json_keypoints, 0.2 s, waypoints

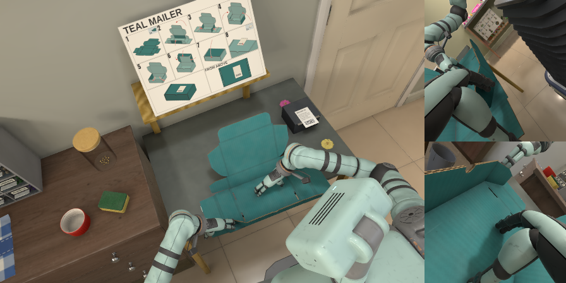R 451 -30 773, 1 3 -100, 1 100 3, 81, tips 13 -10 102, 18 90 104, 3 90 106. L 367 208 798, 0 -5 -100, 2 100 -5, 81, tips 13 15 101, 18 -90 104, 4 -90 105. Base. Camera 41 224 1876, 54 -10 -84, -35 -93 -12
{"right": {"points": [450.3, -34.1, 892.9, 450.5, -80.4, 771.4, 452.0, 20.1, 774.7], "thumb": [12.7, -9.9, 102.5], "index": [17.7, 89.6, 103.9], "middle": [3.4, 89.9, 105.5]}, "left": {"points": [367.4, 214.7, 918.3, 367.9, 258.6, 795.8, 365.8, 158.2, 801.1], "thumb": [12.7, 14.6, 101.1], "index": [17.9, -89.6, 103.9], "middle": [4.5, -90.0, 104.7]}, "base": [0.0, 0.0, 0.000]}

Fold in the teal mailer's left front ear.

{"right": {"points": [451.8, -33.6, 884.5, 451.1, -77.8, 763.7, 452.7, 14.7, 765.3], "thumb": [12.7, -5.0, 103.4], "index": [17.6, 89.6, 104.6], "middle": [3.4, 77.2, 107.8]}, "left": {"points": [391.3, 194.4, 918.3, 390.5, 236.8, 796.1, 392.1, 139.9, 800.9], "thumb": [12.7, 3.6, 103.1], "index": [17.9, -79.6, 106.9], "middle": [3.5, -84.0, 105.7]}, "base": [-0.4, 0.5, 0.001]}
